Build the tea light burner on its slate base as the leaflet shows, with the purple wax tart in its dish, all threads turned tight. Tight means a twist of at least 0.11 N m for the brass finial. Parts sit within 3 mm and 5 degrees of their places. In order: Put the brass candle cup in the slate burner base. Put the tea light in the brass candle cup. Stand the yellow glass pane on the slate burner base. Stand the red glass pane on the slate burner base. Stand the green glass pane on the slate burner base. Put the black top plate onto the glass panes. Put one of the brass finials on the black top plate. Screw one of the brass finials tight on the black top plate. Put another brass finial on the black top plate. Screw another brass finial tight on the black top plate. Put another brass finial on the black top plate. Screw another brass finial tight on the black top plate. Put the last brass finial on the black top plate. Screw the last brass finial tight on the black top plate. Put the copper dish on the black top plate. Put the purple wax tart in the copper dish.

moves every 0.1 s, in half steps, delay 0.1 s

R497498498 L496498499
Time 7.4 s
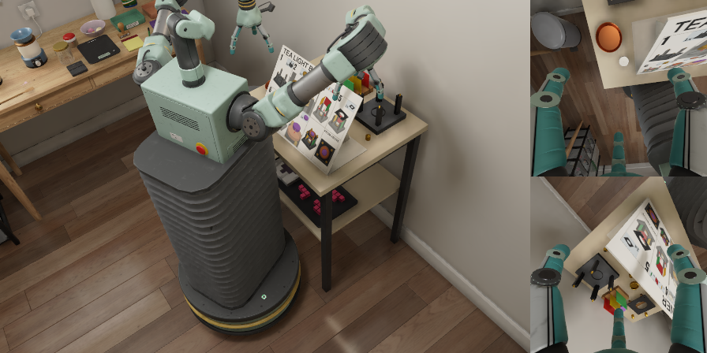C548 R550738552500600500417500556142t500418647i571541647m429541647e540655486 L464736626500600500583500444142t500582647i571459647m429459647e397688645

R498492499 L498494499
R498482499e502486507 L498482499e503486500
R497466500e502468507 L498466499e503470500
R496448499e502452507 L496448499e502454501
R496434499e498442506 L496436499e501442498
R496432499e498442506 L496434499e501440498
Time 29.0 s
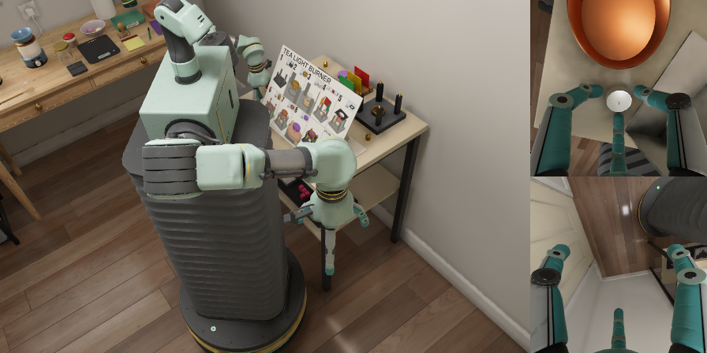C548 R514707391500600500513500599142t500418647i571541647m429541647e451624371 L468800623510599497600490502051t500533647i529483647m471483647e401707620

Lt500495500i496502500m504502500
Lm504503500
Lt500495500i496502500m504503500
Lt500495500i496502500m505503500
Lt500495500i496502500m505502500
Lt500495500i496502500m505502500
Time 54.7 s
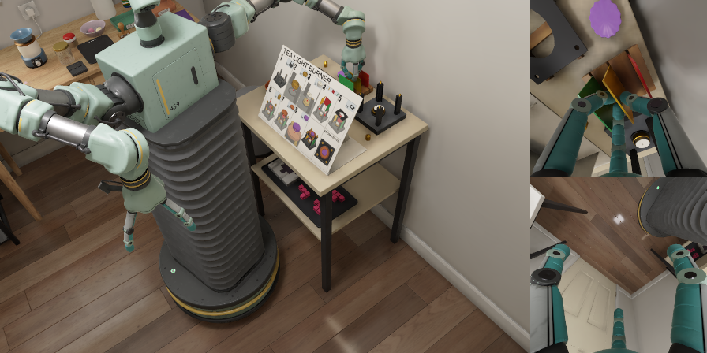C548 R416707407500600500566500575142t500418647i571541647m429541647e352624425 L559784629504600502582496557007t500511647i509494647m490494647e497691644

Lt500500499m505503499
Lt500498499i498502499
Lt500491497i490507495m508505495
Lt500485493i483510490m514509490
L497494501t500481489i480513485m519512485
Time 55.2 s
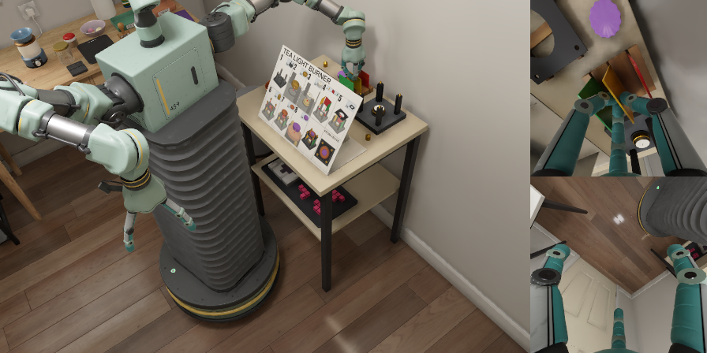C548 R416707407500600500566500575142t500418647i571541647m429541647e352624425 L559785629504600502582496557003t500511647i507495647m493495647e497691644

L496480500t500482490
L497464498i482512486m518512486
L497444498
L499428495502508501500
L506420478501534503500e496496502
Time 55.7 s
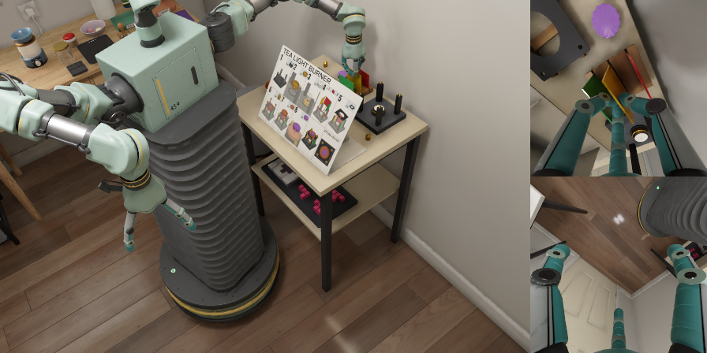C548 R416707407500600500566500575142t500418647i571541647m429541647e352624425 L559779629504600502582496556000t500509647i505496646m494496646e495691645

L514418457501566503500e513494494
L522426443501588503500e526494483
L524436435502600504500e535490476
L525446434501604505500e540492470
L525450434500604504500
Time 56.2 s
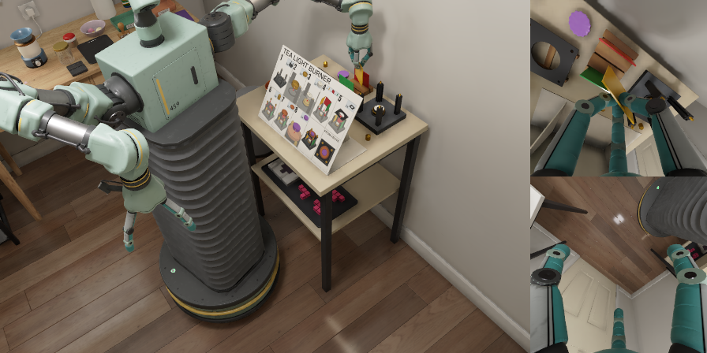C548 R416707407500600500566500575142t500418647i571541647m429541647e352624425 L562765621503600502599497516000t500509647i505496646m494496646e496689645

L525452434500604504500
L526456436499604502500
L526464436499602502500
L524476440499598502500
L517498452499578502500
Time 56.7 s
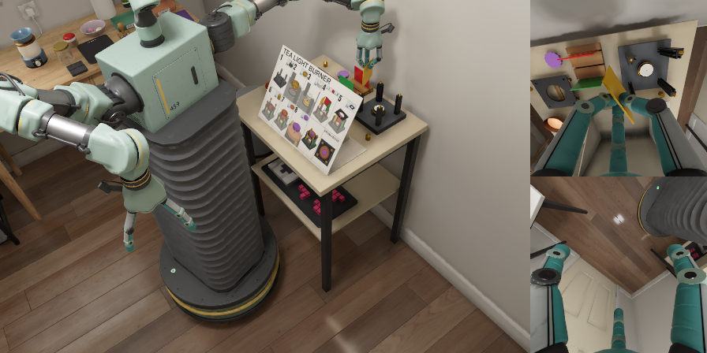C548 R416707407500600500566500575142t500418647i571541647m429541647e352624425 L569756606501600500579500439000t500509647i505496646m494496646e504688638

L510516467499554502500
L503518483500528500500
L500510493
hold
hold
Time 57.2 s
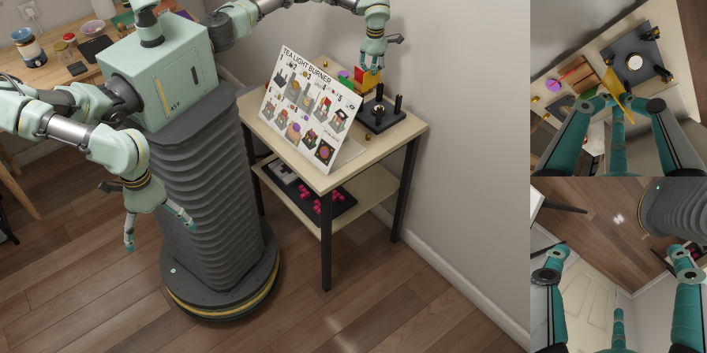C548 R416707407500600500566500575142t500418647i571541647m429541647e352624425 L571758601500600500556500417000t500509647i505496646m494496646e509688633

hold
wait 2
L496500500498502499500
L496504500
L495508501497502498500
L497510501498502499500
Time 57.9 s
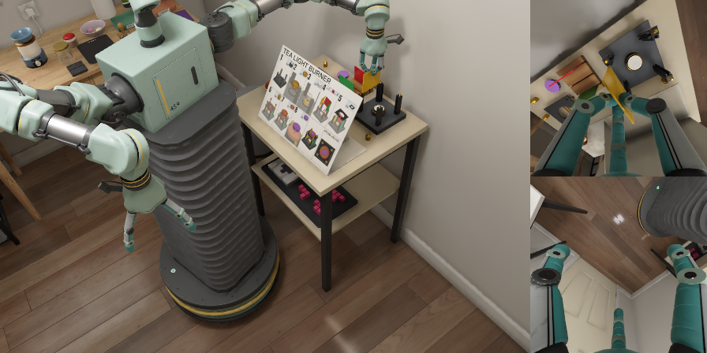C548 R416707407500600500566500575142t500418647i571541647m429541647e352624425 L571759600500600499556500417000t500509647i505496646m494496646e509688634

L496510500
L497510498
hold
hold
hold
